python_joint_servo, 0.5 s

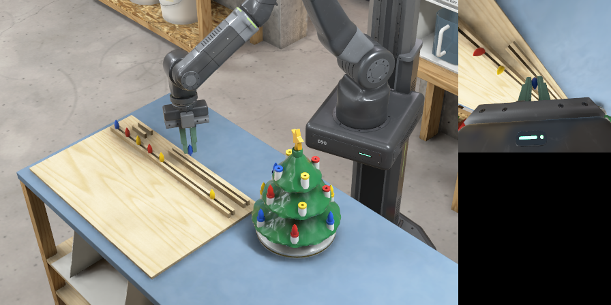R joints 35 41 82 14 55 -82, 478 -315 69, 15 13 -98, -64 77 0, 12. Torso joints 479. Base. Camera 1756 582 1298, -67 -41 -63, -49 87 -4
arm.servo_j([0.604, 0.708, 1.436, 0.237, 0.954, -1.436])
arm.gripper.move(0.012)
torso.move(0.479)
base.move(0.000, 0.000, 0.000)

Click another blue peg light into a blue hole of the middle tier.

arm.servo_j([0.449, 0.462, 1.611, 0.233, 0.947, -1.083])
arm.gripper.move(0.000)
